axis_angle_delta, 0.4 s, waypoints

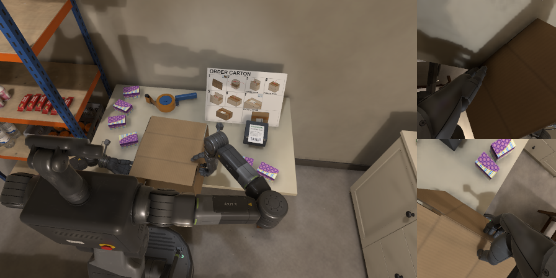R 316 -278 1002, 9 75 -65, -8 -64 -76, 42, tips 15 19 125, 21 74 125, 3 79 126, -12 75 122, -27 77 110. L 320 16 911, -11 -91 40, 5 40 91, 34, tips 55 -104 74, 27 -145 95, 0 -160 92, -17 -145 97, -40 -123 85. Base. Camera -278 -391 2047, 57 6 -82, 11 -99 0

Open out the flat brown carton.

right position: 0.0 2.9 -2.1; rotation: 0.98 -0.19 0.01 0.3; gripper: 4.1; thumb: 0.0 0.0 0.0; index: 0.0 0.0 0.1; middle: 0.0 -0.3 0.0; ring: 0.0 0.0 0.0; little: 0.0 0.0 0.0
left position: -0.1 -1.5 0.1; rotation: -1.00 -0.02 0.00 1.5; gripper: 3.1; thumb: 0.0 0.0 0.0; index: -0.1 0.2 0.2; middle: 0.6 0.2 0.2; ring: 0.0 0.0 0.0; little: 0.0 0.0 0.0
base: 0.0 0.0 0.0
